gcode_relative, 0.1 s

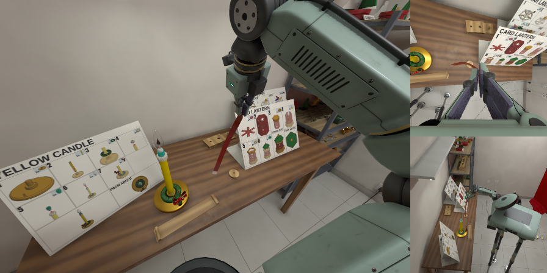R 635 -111 1161, 44 -11 -89, 41 -86 31, 1. Base. Camera 244 0 1343, 81 0 -59, 0 -100 0

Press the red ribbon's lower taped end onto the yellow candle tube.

G91 G1 X1.2 Y-0.2 Z0.3 A0.0 B0.0 C0.0 S0.0
